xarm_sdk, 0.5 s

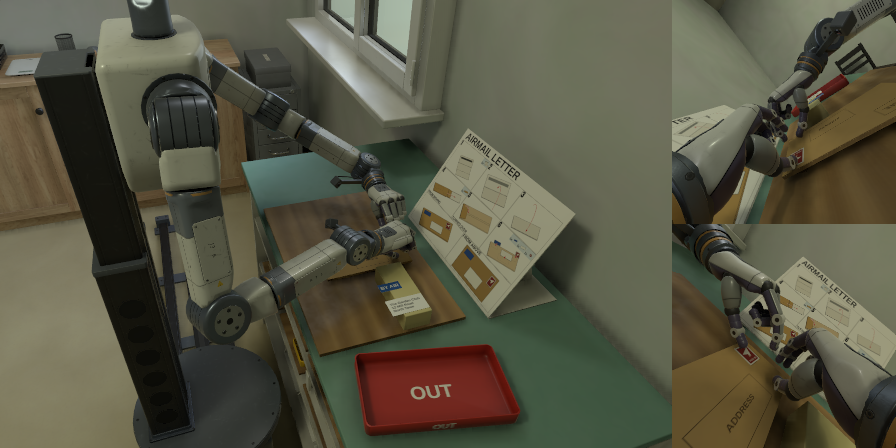R 542 -133 49, 47 18 -87, 81 30 50, 20, tips 15 30 124, 24 64 126, 7 64 126, -10 40 66, -21 39 59. L 539 -68 57, 1 -67 -74, -1 74 -67, 23, tips 15 -24 125, 21 -81 125, 7 -44 74, -10 -40 66, -23 -38 59. Base. Camera 58 -1005 854, 27 76 -60, 95 -32 2
right.set_servo_cartesian([541.9, -132.8, 49.0, 150.0, -0.1, 110.4])
right.set_gripper_position(173)
right.move_thumb(15.2, 29.7, 123.7)
right.move_index(24.0, 64.2, 125.6)
right.move_middle(6.5, 64.2, 125.5)
right.move_ring(-9.8, 40.3, 66.0)
right.move_little(-21.0, 39.2, 59.3)
left.set_servo_cartesian([538.7, -67.7, 56.9, -138.1, 0.2, -179.0])
left.set_gripper_position(208)
left.move_thumb(15.0, -23.7, 125.5)
left.move_index(21.3, -80.6, 125.0)
left.move_middle(6.5, -43.8, 74.1)
left.move_ring(-9.8, -40.0, 66.0)
left.move_little(-22.7, -38.4, 59.3)
base.move(0.0, 0.0, 0.0)

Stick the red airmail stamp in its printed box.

right.set_servo_cartesian([541.3, -133.1, 45.4, 150.3, -0.1, 110.4])
right.set_gripper_position(230)
right.move_thumb(15.0, 22.8, 125.6)
right.move_middle(6.8, 63.7, 125.6)
right.move_ring(-10.0, 40.3, 65.7)
right.move_little(-20.5, 39.2, 58.6)
left.set_servo_cartesian([538.5, -57.7, 51.0, -138.0, 0.1, -179.0])
left.set_gripper_position(264)
left.move_thumb(14.3, -16.9, 126.7)
left.move_ring(-9.9, -40.0, 65.9)
left.move_little(-22.6, -38.4, 59.2)
base.move(0.0, -0.1, 0.0)
